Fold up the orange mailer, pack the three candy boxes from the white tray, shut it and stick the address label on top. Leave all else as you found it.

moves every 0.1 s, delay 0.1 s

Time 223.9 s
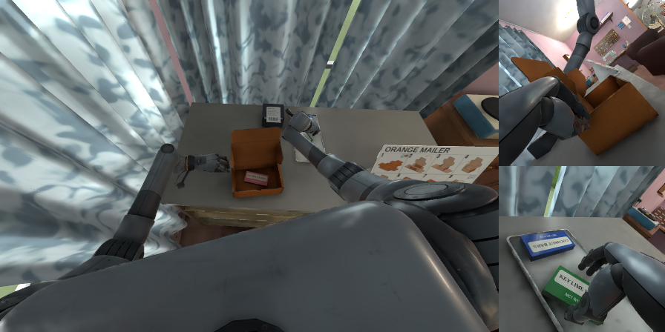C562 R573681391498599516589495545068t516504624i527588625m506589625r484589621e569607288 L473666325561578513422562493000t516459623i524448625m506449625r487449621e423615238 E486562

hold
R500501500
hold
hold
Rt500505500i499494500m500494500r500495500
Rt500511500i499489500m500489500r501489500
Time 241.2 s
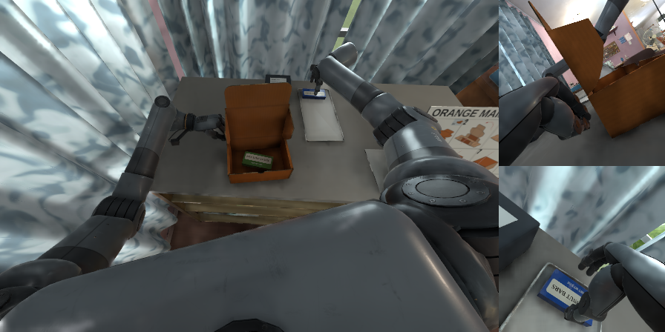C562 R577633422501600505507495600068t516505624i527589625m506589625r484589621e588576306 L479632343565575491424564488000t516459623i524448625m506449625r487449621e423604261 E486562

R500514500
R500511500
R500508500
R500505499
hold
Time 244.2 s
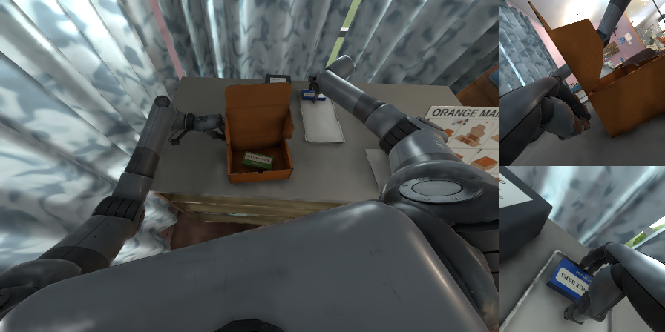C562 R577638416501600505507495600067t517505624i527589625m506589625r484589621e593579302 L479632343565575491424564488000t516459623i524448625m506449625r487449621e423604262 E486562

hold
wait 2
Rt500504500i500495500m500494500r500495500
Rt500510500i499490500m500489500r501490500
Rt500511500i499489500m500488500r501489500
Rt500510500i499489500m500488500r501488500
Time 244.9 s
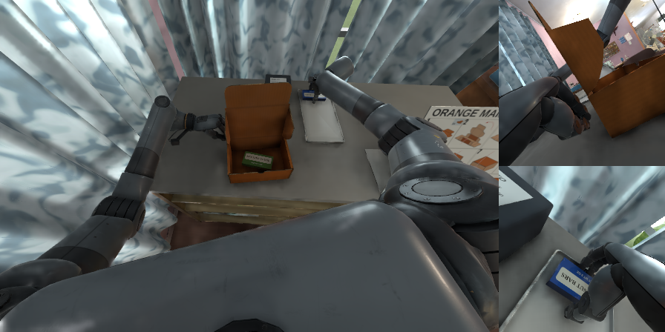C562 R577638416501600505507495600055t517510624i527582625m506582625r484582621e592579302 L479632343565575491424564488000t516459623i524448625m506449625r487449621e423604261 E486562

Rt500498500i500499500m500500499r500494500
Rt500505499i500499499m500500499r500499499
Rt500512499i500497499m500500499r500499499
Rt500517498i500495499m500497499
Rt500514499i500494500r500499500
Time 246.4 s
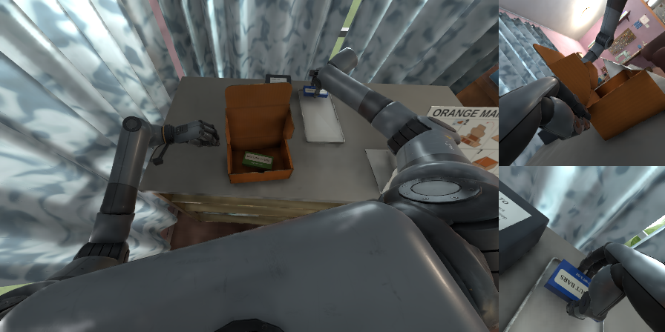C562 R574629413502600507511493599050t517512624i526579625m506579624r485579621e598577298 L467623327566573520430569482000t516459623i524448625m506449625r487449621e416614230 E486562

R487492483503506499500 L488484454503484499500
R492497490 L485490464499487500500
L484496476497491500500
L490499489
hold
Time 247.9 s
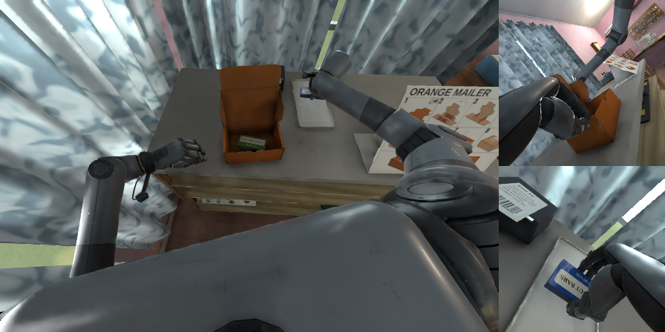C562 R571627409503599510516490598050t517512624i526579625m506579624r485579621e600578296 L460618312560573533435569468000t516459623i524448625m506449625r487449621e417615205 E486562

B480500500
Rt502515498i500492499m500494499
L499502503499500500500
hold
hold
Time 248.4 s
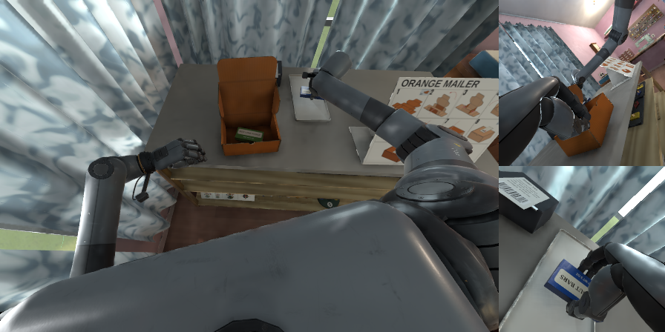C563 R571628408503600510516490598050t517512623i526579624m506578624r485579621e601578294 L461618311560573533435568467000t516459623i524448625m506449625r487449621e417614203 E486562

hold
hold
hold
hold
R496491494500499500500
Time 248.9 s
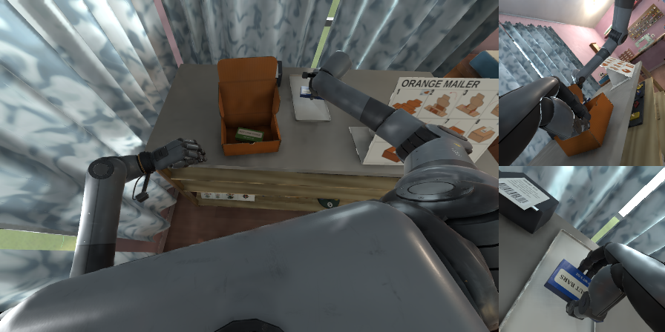C562 R571627408503599510516490598050t517512623i526579624m506578624r485579621e600578295 L460618311560573533435568468000t516459623i524448625m506449625r487449621e417614204 E486562

R491479486500498501500
R487466479500497501500
R485458475500497501500
R485454474500497502500
R487452474499497502500
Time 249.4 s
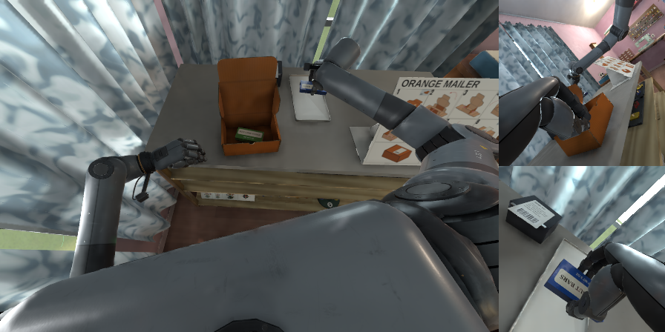C562 R565612399501599510512490599050t517512623i526579624m506578624r485579621e606573291 L460618311560573533435568468000t516459623i524448625m506449625r487449621e417614204 E486562

R489450475499496501500e515474491
R489450476499496501500e513473492
R488450476500497502500e510476493
R486450476500497502500e508477494
R484451476499497501500
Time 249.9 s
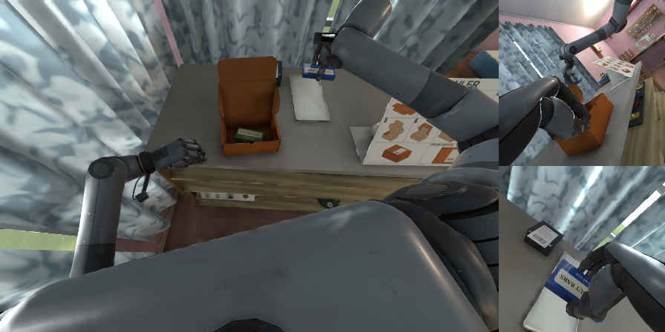C562 R559586386497599510507490599050t517512623i526579624m506578624r485579621e614561286 L460618311560573533435568468000t516459623i524448625m506449625r487449621e417614204 E486562

R482452476499498501500
R477455475499498501500
R472460474
R465468473
R459478473499500501500
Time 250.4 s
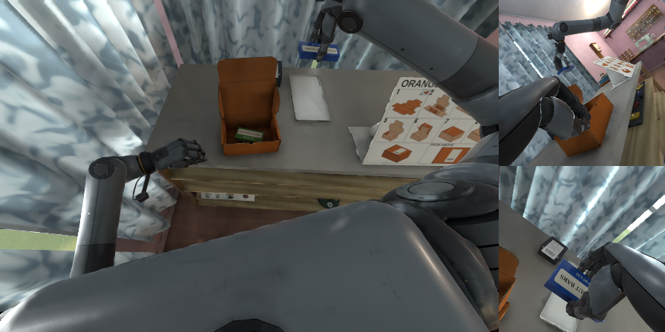C562 R545562371496599509503491600050t517512623i526579624m506578624r485579621e613551289 L460618311560573533435568468000t516459623i524448625m506449625r487449621e417614204 E486562

R454490474499501500500
R452503476499502500500
R452515478499503500500
R455523480499503499500
R459530482499503499500
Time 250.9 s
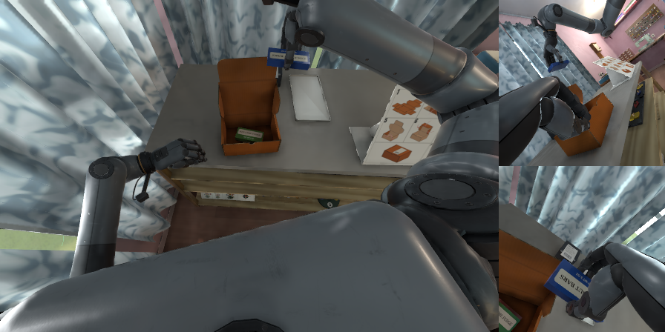C562 R520565357497600508507492599050t517512623i526579624m506578624r485579621e601555303 L461618311560573533435568468000t516459623i524448625m506449625r487449621e417614204 E486562

R462536484498503500500t500515498i500492499
R467542485498503500500
R471545486499504499500e478518511
R476548487499504499500e481518507
R480550488499504499500
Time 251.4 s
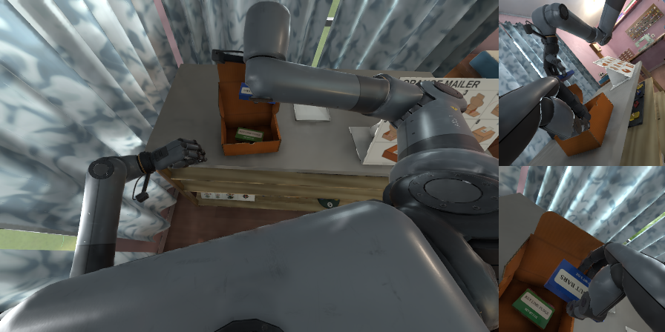C562 R503588349499600506514494599050t517512623i526578624m506578624r485579621e588565310 L461618311560573533435568467000t516459623i524448625m506449625r487449621e417614204 E486562

R487551489499504499500
R492551490500504499500
R496543493500503500500
R499531495
R501516497499501500500e501503498
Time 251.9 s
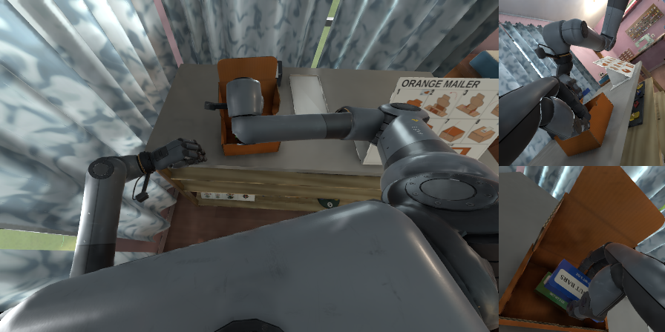C562 R499612345501600505520495598050t517512623i526578624m506578624r485579621e584576308 L460618311560573533435568468000t516459623i524448625m506449625r487449621e417614204 E486562

hold
hold
hold
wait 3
R501499500
hold
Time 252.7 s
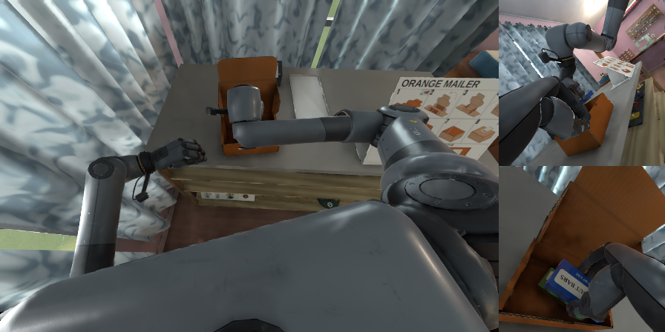C562 R499613345501600505520495598050t517512623i526578624m506578624r485579621e584576308 L460618311560573533435568468000t516459623i524448625m506449625r487449621e417614204 E486562

R500499500
hold
R500500501
R500502505
R500505509
R499510513
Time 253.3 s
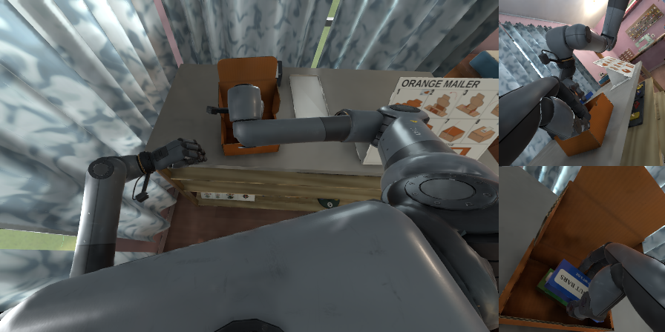C562 R499614347501600505520495598050t517512623i526578624m506578624r485579621e584576308 L460618311560573533435568468000t516459623i524448625m506449625r487449621e417614204 E486562

R498516515501500500500
R499523511
R500528505
R500527502500500500500
R500522501e499505498
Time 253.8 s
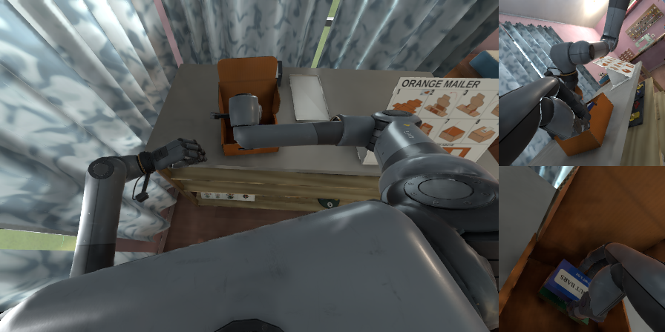C562 R498626351501600505520495598050t517512623i526578624m506578624r485579621e583580307 L460618311560573533435568468000t516459623i524448625m506449625r487449621e417614204 E486562

R500514501
R500508500
R500504499
hold
hold
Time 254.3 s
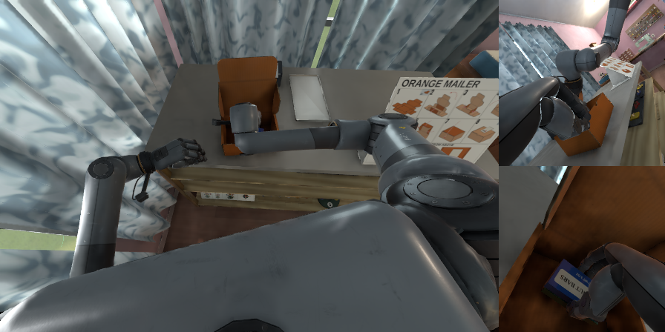C562 R498630352501600505520495598051t517512623i526579625m506579625r485579621e583580307 L460618311560573533435568468000t516459623i524448625m506449625r487449621e417614204 E486562

hold
Rt501508500i500496500m500497500r500499500
Rt500501500i500500501m500499500r500499500
Rt500499500i500501500m500501500r500501500
Rt500499500i500501500m500502500r500502500
Rt500498500i500502500m500502500r500503500
Rt500497500i500503500m500503500r500503500
Rt500492500i501509500m500508500r499509500
Rt500495500i501507500
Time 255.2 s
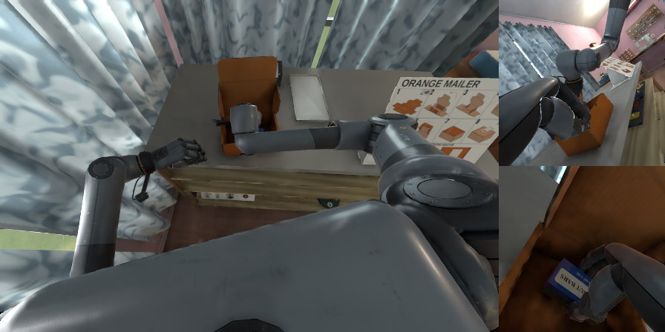C562 R498631352501600505520495598057t517509623i527582625m506582625r484582621e583580307 L460618311560573533435568468000t516459623i524448625m506449625r487449621e417614204 E486562

hold
Rr500502500
hold
hold
R500491500
R500476498
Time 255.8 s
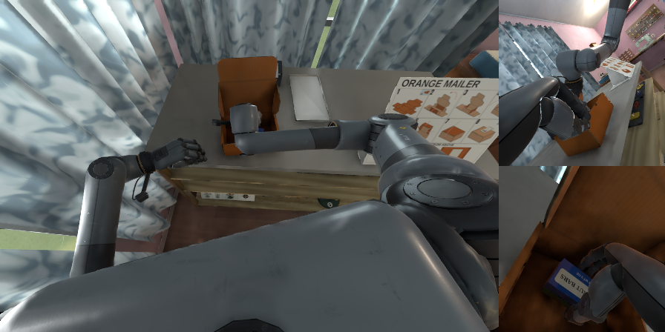C562 R498629352501600505520495598068t517504623i527588625m506588624r484589621e583580307 L460618311560573533435568468000t516459623i524448625m506449625r487449621e417614204 E486562

R501465497
R501461497e501486506
R500470498e500487506
R500486499
R500497500
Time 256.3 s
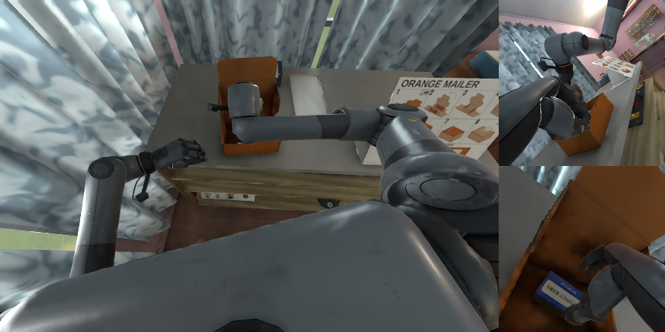C562 R499614350501600505520495598068t517504623i527588625m506589624r484589621e584575309 L460618311560573533435568468000t516459623i524448625m506449625r487449621e417614204 E486562

hold
hold
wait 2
R500501500
hold
hold
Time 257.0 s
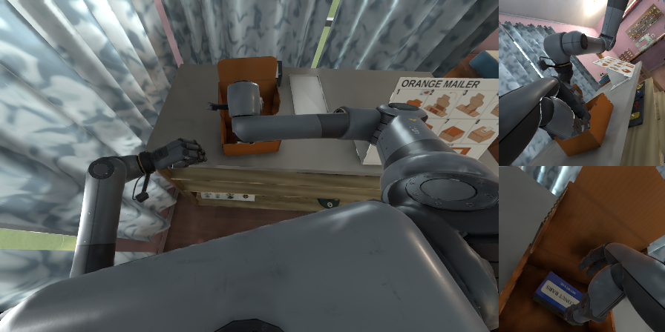C562 R499615350501600505520495598068t517504623i527588625m506589624r484589621e583575309 L460618311560573533435568468000t516459623i524448625m506449625r487449621e417614204 E486562

hold
R509500494499499499500t500506500i500496500m500495500r500496500 L501496508497497500500t501499500i500501499m500499500r500498500
R521501488498497498500 L502492516494495500500t501506500i501493500m500492500r499491501
R534501481496495498500t500506500m500495500r500496500 L506483524491492501500t500514501i501486501m500488501r499489500
R543501478495493498500t500505500i500496500m500495500r500496500 L510474529489489501500t500516500i502483501m500484500r499486500
R550501479495492497500t500504500i500496500m500495500r500495500 L515464530488488501500i501488500m500487500r499488500
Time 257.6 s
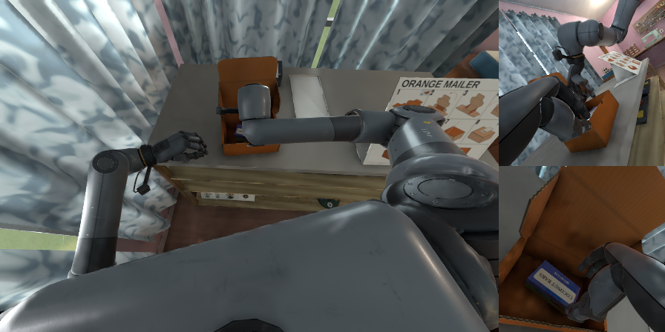C562 R507615346503600502516497599058t517509623i527585625m506584625r484586621e592573305 L461615317558576530437565458005t517464623i524443625m506443625r486442621e415614209 E486562

R551499484494491496500t500504500i500496500m500495500e546463466 L519461527488488502500e497499539
R545498491494492496500t500504500i500496500m500495500r500495500e537465467 L519465521490490502500i500498499
R537498497495493497500t500504500i500495500m500495500r500495500e527487466 L518470515493491502500
R535498500495493498500t500504500i500495500m500495500r500495500e521508462 L518472513494492502500
R542497504495492497500t500504500i499494500m500495500r500495500e521489463 L523469514493491503500
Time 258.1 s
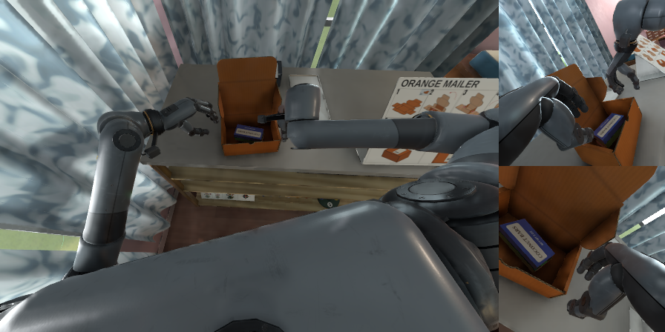C562 R533615339509599493500507600045t517516623i526578625m506576625r485578621e616561283 L471596331549583525447552433029t516476623i526431625m506430625r485430621e414613232 E486562

R549496510494490497500t500504500i499494500m500495500r501494500 L530465516491490504500
R551494517493489497500t500504500i499494500m500495500r501494500 L535464517491488505500
R549493523493488498500t500504500i499494500m500495500r501494500 L537465517491487506500
R544491528494488498500t500504500i499494500m500495500r501494500 L537469516491487506500
R542490533494487499500t500504500i499494500m500495500r501494500 L538472516492486507500
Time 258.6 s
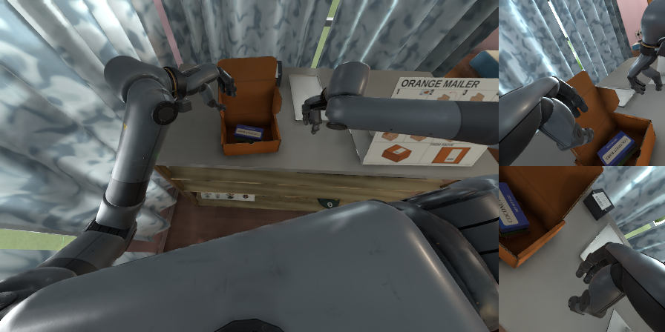C562 R559612347517597484481519596031t517521623i526569625m506568625r485570621e621535271 L487578340537591520459535416029t516476623i526431625m506430625r485430621e422603261 E486562

R539491538493487500500t500504500i499494500m500495500r501494500 L537477517493486507500
R536492542493487500500t500504500i499493500m500495500r501494499 L535481518494486508500e519459544
R530494545493486501500t500504500i499493500m500495500r501494499 L531486520494485508500e509452540
R524495548493485502500t500505500i499493499m500495500r501494500 L524489523495485508500e508448535
R517496550493485503500t500505500i499493499m500495500 L517492526496485507500e509449529
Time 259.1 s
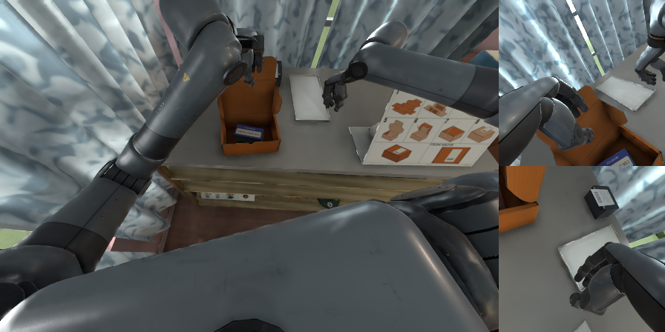C562 R576608366520595477461529587018t517526624i525560625m506562625r486561621e619547277 L503568348521597515477520405029t516476623i526431625m506430625r485430621e430586281 E486562

R511497551493484504500t500505500i499494500m500495500r500495500 L512494529496485507500e510449524
R502500548494484507500t500505500i500495500m500495500r501494500 L504495534496485507500e510449519
R493502543495485509500t500505500m500495500r501494500 L496496538497485507500e512452514
R483506535496486510500t500505500m500495500 L490496534498488506500e508461508
R475509527497487511500t500505500m500497500 L489496525499491504500e509475505
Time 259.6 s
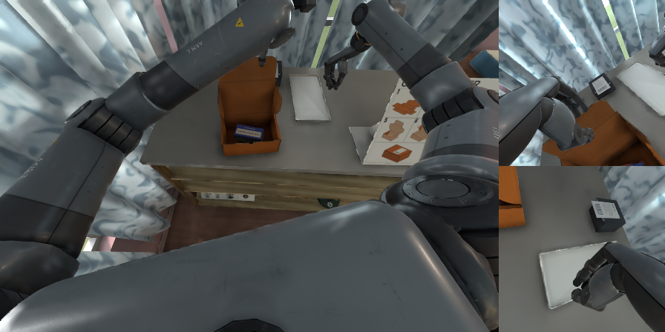C562 R578607394515594470432532566002t517534624i524552625m506553625r487553621e593560308 L507565367502600510505509401029t517476623i526431625m506430625r485430621e437554294 E486562

R468512516498488512500t500505500 L492498513e505491502
R463514508499489514500t500505500 L498500504500499500500e501498500
R460516500500490515500t500503500 L500500500
R458517494501490515500t500505498i500497499m500498499
R458519488502490515500t501509497i499494498m500497499
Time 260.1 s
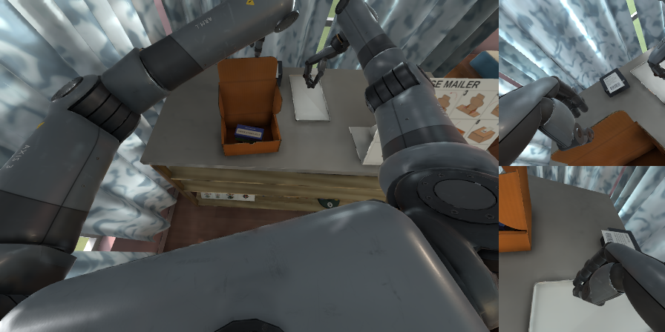C562 R558614399498595469413514548000t517539624i524552625m506551625r487551621e575562317 L505564372499600509511509401029t516476623i526431625m506430625r485430621e438552294 E486562

R457519484503491516500t501514495i499491497m500496498
R459518481504492516500t501507498i500495498m500498499
R460517479505492516500t501502499i500498499m500500499
R464515479505491516500
R466515479506491516500e504522487
